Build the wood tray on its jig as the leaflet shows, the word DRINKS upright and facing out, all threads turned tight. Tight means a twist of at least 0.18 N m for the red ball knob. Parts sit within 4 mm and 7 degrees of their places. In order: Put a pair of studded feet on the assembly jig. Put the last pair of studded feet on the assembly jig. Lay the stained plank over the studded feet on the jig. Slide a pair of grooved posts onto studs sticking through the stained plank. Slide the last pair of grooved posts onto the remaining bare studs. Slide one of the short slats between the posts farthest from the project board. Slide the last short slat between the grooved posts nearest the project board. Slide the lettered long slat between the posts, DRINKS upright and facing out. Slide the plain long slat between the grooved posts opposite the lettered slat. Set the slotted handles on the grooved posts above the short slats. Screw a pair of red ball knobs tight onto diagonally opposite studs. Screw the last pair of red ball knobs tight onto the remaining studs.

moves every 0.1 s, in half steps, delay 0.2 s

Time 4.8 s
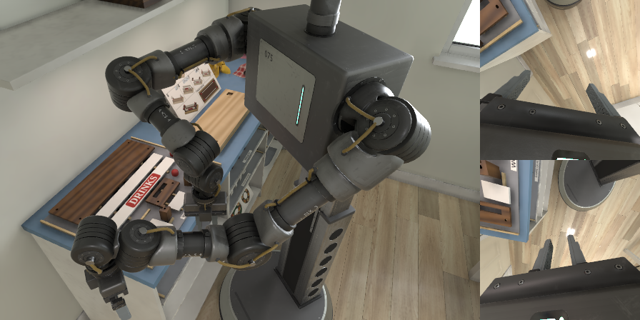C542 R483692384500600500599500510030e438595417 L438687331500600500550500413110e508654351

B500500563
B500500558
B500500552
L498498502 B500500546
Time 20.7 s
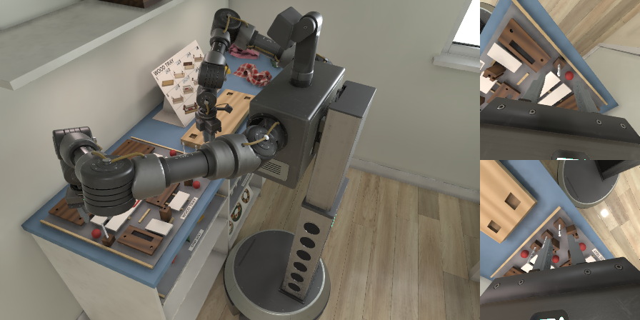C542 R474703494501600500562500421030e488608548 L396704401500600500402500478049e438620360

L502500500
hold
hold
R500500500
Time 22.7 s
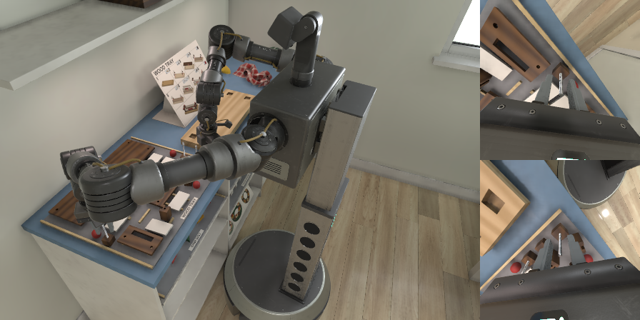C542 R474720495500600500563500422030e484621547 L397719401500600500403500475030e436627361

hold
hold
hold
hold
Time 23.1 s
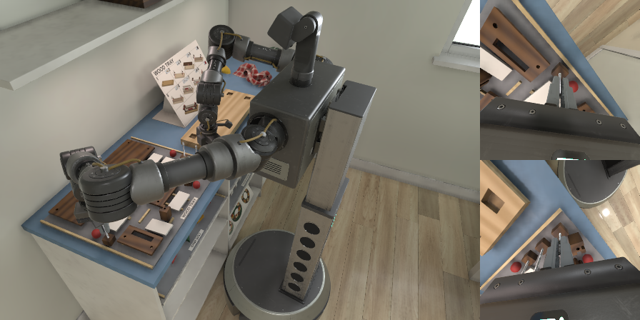C542 R474720495499600500563500422004e484621547 L397720401500600500403500475005e436627361

hold
R500476502 L502476502e504484496
R501452506 L505454508500502500500e506474497
R510432525 L521440532500510500500e501470506
R520428552 L539442560500518500500e494470518
R525448580 L549454583500526500500e487468529
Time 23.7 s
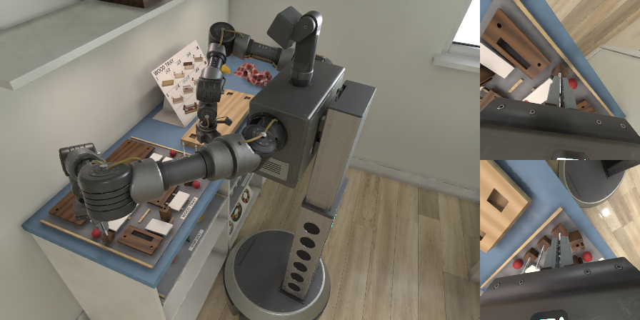C542 R474715495499600500563500422004e485617548 L397715402500600500403500475004e436624360

R529480599e543472586 L554470591500528500500
R533498607 L556478595500530498500
R533500607 L556480593500530498500
R533500605 L558480593500530498500
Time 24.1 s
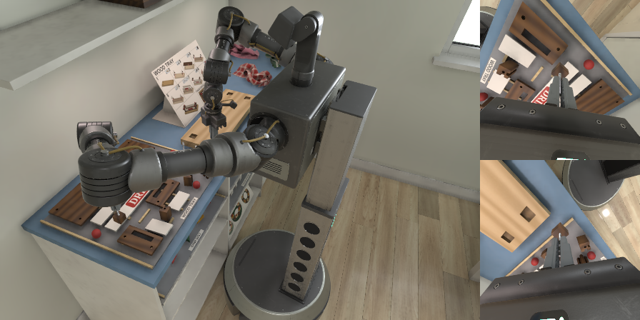C542 R479705510499600500562500422004e493608563 L407706417499600500400499492004e434618366

R535500607 L560478594500528500500e475470574
R535500607 L558478593500528500500e479464580
R535500607 L558478593502530500500e484464587
R533500607 L558478593502530498500
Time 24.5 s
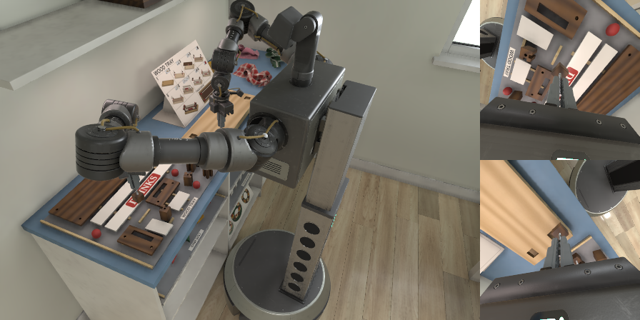C542 R485705532499600499563500422004e505608584 L418702436500600500401500513004e428612380

R533500607502502500500 L558478593500530498500
R533500607e591504566 L558478593500530498500
R535502607e591502556 L558478593500530500500
R535500607 L558478593500530500500
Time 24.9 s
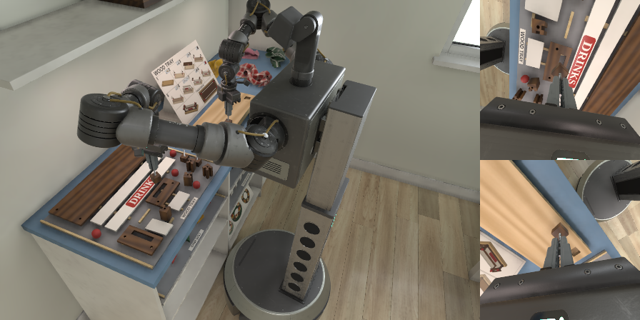C542 R492705554499600499562500422004e522609601 L430697455500600500406500534004e425606399

R533500605 L556478593500528500500
R533500605 L558478593502528498500e521476600
R533500605 L558478591502530500500
R535498605 L556478591500530500500
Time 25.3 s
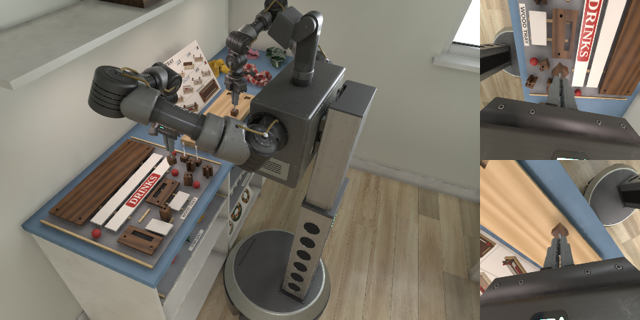C542 R499705577499600499562500422004e542611613 L442692475500600499415500553004e426600421

R535500605 L556478591500530500500
R533500607e567510514 L558478593500530500500
R533500607e557506509 L556478593502530500500
R533498605502502500500 L556478593502530500500
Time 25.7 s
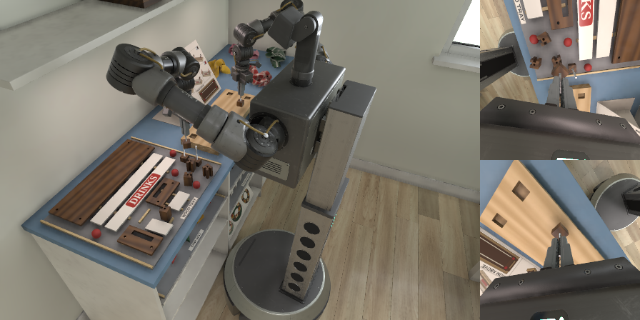C542 R506705599499600499562500422004e560615619 L454688495500600499429500570004e433596442

R531502599 L556480591502530500500e559486583
R522514572 L556488589500530500500e563492582
R512524543 L553502585500532500500e561502578
R504520518 L542534570500536498500e544522568
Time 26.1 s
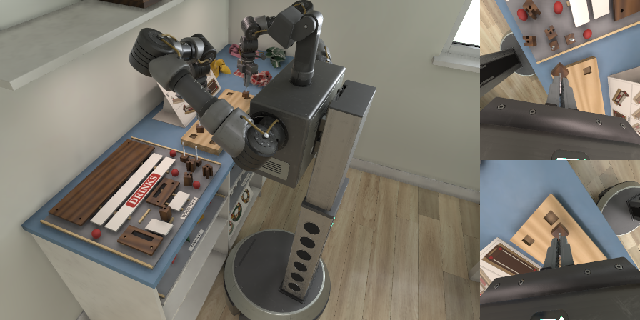C542 R512705618499600499561500421004e571617621 L464684512500600500443500582004e443593460

L530566549502536498500e527542559
L514592523502534500500e506556545
L503600506502530500500e495562532
L500584500502522500500
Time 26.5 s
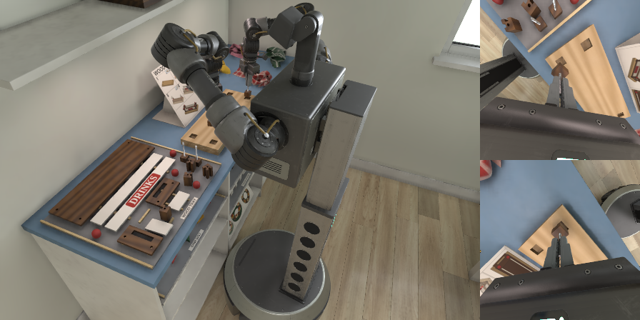C542 R515709627499600500561501421004e572620621 L475690529500600499468501595004e453597475

L500562498502516500500
L500532498
L500512498500504500500
hold
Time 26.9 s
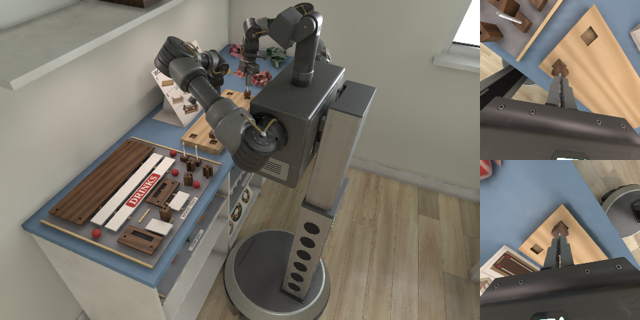C542 R514709626499600500561501421004e572620621 L475706530500600500484500599004e453608480

hold
hold
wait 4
R500508498 L498508496500498500500
R500516498500498498500 L498518496
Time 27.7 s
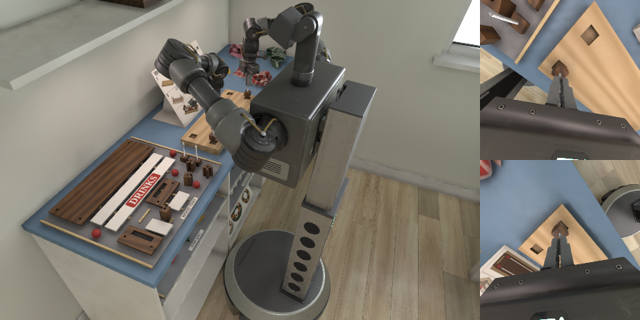C542 R514709626499600500561501421004e572620621 L475709530500600500487500599004e452609481

R500520498 L498520496500498502500
R500516498 L500518498
R502514498 L502516498
R502512498 L502514500
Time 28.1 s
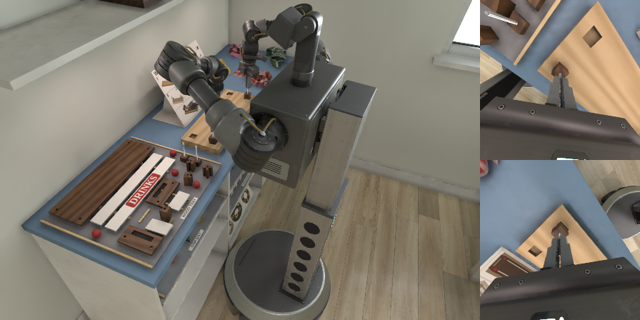C542 R514712626500600500562500422004e571621621 L475712530499600500485500599004e452611481

R500508500
hold
hold
hold
